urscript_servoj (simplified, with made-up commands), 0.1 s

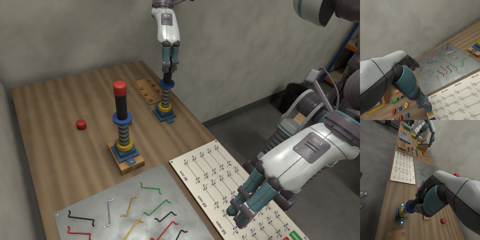R joints -18 92 24 123 110 -52 -38, 487 -364 229, -1 0 -100, 45 89 -1, 19, tips 21 37 153, 34 78 154, 9 76 154. L joints 65 47 -49 132 41 -99 62, 584 143 256, 0 0 -100, -100 0 0, 119, tips 21 13 152, 30 -130 154, 6 -130 154. Torso joints 539. Base. Camera 874 216 644, -46 -56 -69, -83 55 11
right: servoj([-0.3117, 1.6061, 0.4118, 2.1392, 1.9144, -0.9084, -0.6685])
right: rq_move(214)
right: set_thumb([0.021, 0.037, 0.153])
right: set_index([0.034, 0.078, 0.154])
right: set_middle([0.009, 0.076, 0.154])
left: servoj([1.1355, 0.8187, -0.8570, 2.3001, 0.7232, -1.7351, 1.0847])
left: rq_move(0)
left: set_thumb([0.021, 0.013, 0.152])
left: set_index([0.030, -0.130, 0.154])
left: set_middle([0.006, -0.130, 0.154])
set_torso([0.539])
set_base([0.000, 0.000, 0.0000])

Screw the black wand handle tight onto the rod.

right: servoj([-0.3410, 1.4770, 0.4953, 2.2441, 1.5669, -0.9121, -0.1823])
right: rq_move(246)
right: set_thumb([0.023, 0.051, 0.149])
right: set_index([0.033, 0.070, 0.152])
right: set_middle([0.009, 0.070, 0.152])
left: servoj([1.1327, 0.8198, -0.8588, 2.2989, 0.7215, -1.7331, 1.0840])
set_base([0.000, 0.000, 0.0001])
